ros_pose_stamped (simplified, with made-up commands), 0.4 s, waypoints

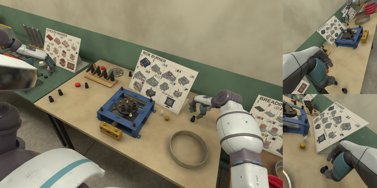R 815 -401 75, 0 0 -100, 70 71 0, 34, tips 22 31 153, 34 85 155, 9 85 154. L 496 435 240, 0 0 -100, -82 57 0, 36, tips 21 -30 153, 34 -86 155, 9 -86 155. Base. Camera 102 -351 768, 67 30 -68, 46 -88 6
right_pose: {position: {x: 0.8146, y: -0.4015, z: 0.0754}, orientation: {x: -0.381, y: -0.925, z: -0.002, w: 0.001}}
right_gripper: {position: 0.0337}
right_thumb: {thumb_x: 0.0216, thumb_y: 0.0309, thumb_z: 0.1533}
right_index: {index_x: 0.0338, index_y: 0.0849, index_z: 0.1546}
right_middle: {middle_x: 0.0089, middle_y: 0.0852, middle_z: 0.1545}
left_pose: {position: {x: 0.4962, y: 0.4348, z: 0.2398}, orientation: {x: -0.463, y: 0.886, z: 0.001, w: 0.000}}
left_gripper: {position: 0.0361}
left_thumb: {thumb_x: 0.0213, thumb_y: -0.0297, thumb_z: 0.1534}
left_index: {index_x: 0.0340, index_y: -0.0863, index_z: 0.1546}
left_middle: {middle_x: 0.0092, middle_y: -0.0862, middle_z: 0.1548}
base: {forward: 0.0000, left: 0.0000, turn_left: 0.000}

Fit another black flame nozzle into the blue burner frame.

right_pose: {position: {x: 0.8144, y: -0.4013, z: 0.0678}, orientation: {x: -0.381, y: -0.925, z: -0.001, w: 0.001}}
right_gripper: {position: 0.0266}
right_thumb: {thumb_x: 0.0216, thumb_y: 0.0354, thumb_z: 0.1533}
right_index: {index_x: 0.0338, index_y: 0.0808, index_z: 0.1546}
right_middle: {middle_x: 0.0089, middle_y: 0.0812, middle_z: 0.1545}
left_pose: {position: {x: 0.4960, y: 0.4352, z: 0.2393}, orientation: {x: -0.462, y: 0.887, z: 0.002, w: 0.000}}
left_gripper: {position: 0.0366}
left_thumb: {thumb_x: 0.0214, thumb_y: -0.0287, thumb_z: 0.1534}
base: {forward: 0.0000, left: 0.0001, turn_left: 0.000}
